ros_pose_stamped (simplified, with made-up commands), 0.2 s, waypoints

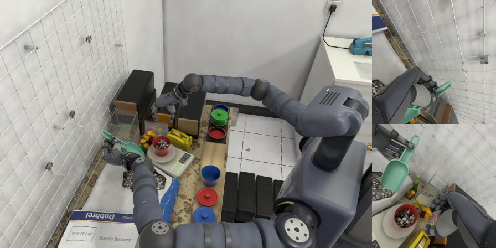R 677 -113 188, 4 4 -100, 93 38 5, 45, tips 15 17 125, 24 76 125, 6 76 125, -10 40 66, -21 39 60. L 751 130 231, 71 -70 7, -58 -53 61, 0, tips 14 -38 124, 22 -53 125, 4 -51 125, -12 -50 120, -28 -48 109. Base. Camera 125 691 1044, 36 -65 -67, -86 -50 3
right_pose: {position: {x: 0.6766, y: -0.1126, z: 0.1883}, orientation: {x: 0.558, y: 0.829, z: 0.028, w: 0.007}}
right_gripper: {position: 0.0447}
right_thumb: {thumb_x: 0.0153, thumb_y: 0.0167, thumb_z: 0.1246}
right_index: {index_x: 0.0238, index_y: 0.0765, index_z: 0.1254}
right_middle: {middle_x: 0.0063, middle_y: 0.0763, middle_z: 0.1252}
right_ring: {ring_x: -0.0096, ring_y: 0.0405, ring_z: 0.0661}
right_little: {little_x: -0.0214, little_y: 0.0390, little_z: 0.0598}
left_pose: {position: {x: 0.7511, y: 0.1295, z: 0.2314}, orientation: {x: 0.681, y: -0.040, z: 0.548, w: 0.483}}
left_gripper: {position: 0.0000}
left_thumb: {thumb_x: 0.0143, thumb_y: -0.0384, thumb_z: 0.1239}
left_index: {index_x: 0.0215, index_y: -0.0525, index_z: 0.1249}
left_middle: {middle_x: 0.0041, middle_y: -0.0511, middle_z: 0.1254}
left_ring: {ring_x: -0.0120, ring_y: -0.0497, ring_z: 0.1205}
left_little: {little_x: -0.0280, little_y: -0.0480, little_z: 0.1086}
base: {forward: 0.0000, left: 0.0000, turn_left: 0.000}

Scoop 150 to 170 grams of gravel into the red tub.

right_pose: {position: {x: 0.6769, y: -0.1126, z: 0.1883}, orientation: {x: 0.558, y: 0.829, z: 0.028, w: 0.008}}
right_gripper: {position: 0.0443}
right_thumb: {thumb_x: 0.0154, thumb_y: 0.0167, thumb_z: 0.1246}
right_index: {index_x: 0.0240, index_y: 0.0758, index_z: 0.1255}
right_middle: {middle_x: 0.0063, middle_y: 0.0758, middle_z: 0.1254}
right_ring: {ring_x: -0.0105, ring_y: 0.0405, ring_z: 0.0656}
right_little: {little_x: -0.0211, little_y: 0.0387, little_z: 0.0600}
left_pose: {position: {x: 0.7652, y: 0.1585, z: 0.2091}, orientation: {x: 0.675, y: -0.109, z: 0.500, w: 0.531}}
left_thumb: {thumb_x: 0.0137, thumb_y: -0.0664, thumb_z: 0.1109}
left_index: {index_x: 0.0193, index_y: -0.0376, index_z: 0.1179}
left_middle: {middle_x: 0.0047, middle_y: -0.0432, middle_z: 0.1214}
left_ring: {ring_x: -0.0115, ring_y: -0.0463, ring_z: 0.1188}
left_little: {little_x: -0.0265, little_y: -0.0463, little_z: 0.1079}
base: {forward: -0.0001, left: 0.0000, turn_left: 0.000}
